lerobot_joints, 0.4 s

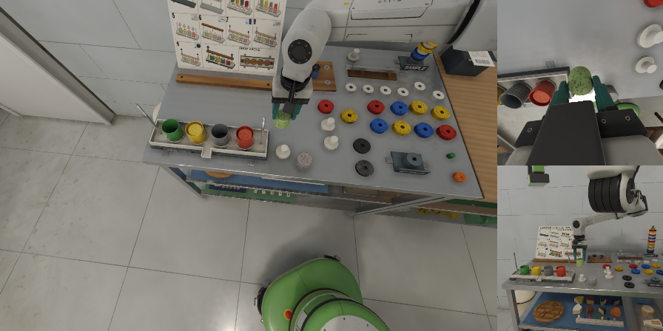R joints 59 84 -107 98 -99 74 -112, 769 -69 121, 0 0 -100, -45 -89 0, 48. Torso joints 489. Base. Head -24 69. Camera 493 172 583, 33 -15 -93, -41 -91 0
{"j1.pos": 59.3, "j2.pos": 83.9, "j3.pos": -106.8, "j4.pos": 98.2, "j5.pos": -98.7, "j6.pos": 74.2, "j7.pos": -112.3, "grip.pos": 51, "t1.pos": 488.5, "forward.pos": 0.0, "left.pos": 0.0, "turn_left.pos": 0.0, "pan.pos": -24.0, "tilt.pos": 68.7}

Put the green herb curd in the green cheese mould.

{"j1.pos": 53.0, "j2.pos": 83.7, "j3.pos": -104.5, "j4.pos": 92.5, "j5.pos": -97.0, "j6.pos": 75.8, "j7.pos": -104.5, "grip.pos": 47, "t1.pos": 488.5, "forward.pos": 0.0, "left.pos": -0.1, "turn_left.pos": 0.0, "pan.pos": -24.0, "tilt.pos": 68.7}
